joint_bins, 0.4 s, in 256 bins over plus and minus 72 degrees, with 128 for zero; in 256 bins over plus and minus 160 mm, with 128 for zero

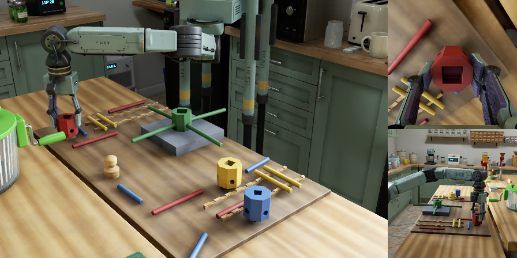R joints -18 108 91 80 72 92 -80, 757 -235 69, 0 0 -100, 30 -96 0, 55. Torso joints 602. Base. Camera 1746 595 621, -83 -35 -43, -39 92 -1

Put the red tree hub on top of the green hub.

124 132 124 130 124 132 132 100 128 128 128 128
